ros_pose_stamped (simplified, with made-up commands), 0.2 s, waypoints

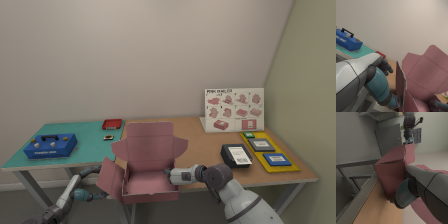R 664 55 30, 67 29 -68, -32 94 9, 3, tips 16 48 151, 30 71 154, 5 72 153. L 533 352 90, 61 -70 -37, -79 -59 -19, 83, tips 21 -3 152, 30 -107 154, 6 -107 154. Base. Head 9 32. Camera 189 14 686, 84 14 -53, 16 -99 0
right_pose: {position: {x: 0.6640, y: 0.0555, z: 0.0303}, orientation: {x: -0.129, y: 0.907, z: 0.106, w: 0.386}}
right_gripper: {position: 0.0034}
right_thumb: {thumb_x: 0.0158, thumb_y: 0.0477, thumb_z: 0.1506}
right_index: {index_x: 0.0304, index_y: 0.0710, index_z: 0.1536}
right_middle: {middle_x: 0.0054, middle_y: 0.0720, middle_z: 0.1532}
left_pose: {position: {x: 0.5332, y: 0.3516, z: 0.0895}, orientation: {x: 0.715, y: -0.416, z: 0.532, w: 0.178}}
left_gripper: {position: 0.0834}
left_thumb: {thumb_x: 0.0212, thumb_y: -0.0030, thumb_z: 0.1523}
left_index: {index_x: 0.0297, index_y: -0.1066, index_z: 0.1545}
left_middle: {middle_x: 0.0056, middle_y: -0.1070, middle_z: 0.1542}
base: {forward: 0.0000, left: 0.0000, turn_left: 0.000}
head: {pan: 0.163, tilt: 0.563}

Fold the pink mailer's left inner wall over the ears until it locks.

right_pose: {position: {x: 0.6663, y: 0.0566, z: 0.0101}, orientation: {x: -0.136, y: 0.897, z: 0.106, w: 0.406}}
right_gripper: {position: 0.0000}
right_thumb: {thumb_x: 0.0239, thumb_y: 0.0710, thumb_z: 0.1417}
right_index: {index_x: 0.0289, index_y: 0.0558, index_z: 0.1476}
right_middle: {middle_x: 0.0059, middle_y: 0.0649, middle_z: 0.1503}
left_pose: {position: {x: 0.5378, y: 0.3450, z: 0.0904}, orientation: {x: 0.709, y: -0.431, z: 0.527, w: 0.185}}
left_gripper: {position: 0.0762}
left_thumb: {thumb_x: 0.0222, thumb_y: -0.0080, thumb_z: 0.1533}
left_index: {index_x: 0.0297, index_y: -0.1036, index_z: 0.1545}
left_middle: {middle_x: 0.0056, middle_y: -0.1040, middle_z: 0.1542}
base: {forward: 0.0000, left: -0.0001, turn_left: 0.000}
